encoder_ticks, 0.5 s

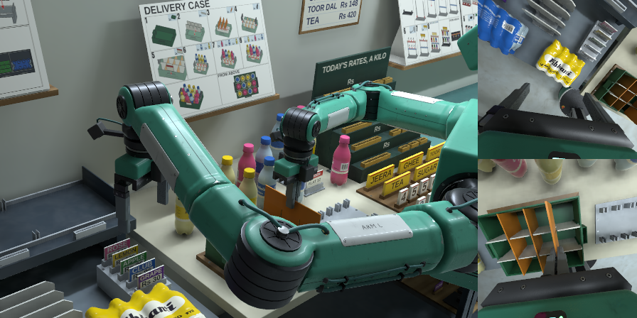R joints 81 27 -82 112 84 -97 104, 489 -50 140, -1 0 -100, -34 -94 0, 2. L joints 104 60 -87 90 -83 105 -149, 601 421 308, 0 0 -100, 0 -100 0, 110. Torso joints 591. Base. Camera 30 1241 901, 39 -81 -43, -89 -46 7
2967,2358,1117,3328,3007,950,3235,2,3233,2731,1059,3069,1108,3245,352,110,591,0,0,2048

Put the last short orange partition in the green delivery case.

2924,2360,1083,3320,2951,988,3226,0,3233,2731,1059,3068,1108,3246,351,110,591,0,0,2048
